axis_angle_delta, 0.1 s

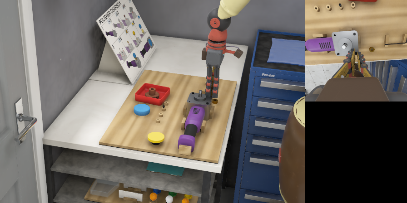R 463 -118 94, 0 0 -100, -9 -100 0, 6. Base. Camera 385 1549 943, 15 -87 -48, -98 -19 2

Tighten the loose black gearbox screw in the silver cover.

position: 0.1 0.3 0.0; rotation: 0.02 0.00 -1.00 30.0; gripper: 0.0
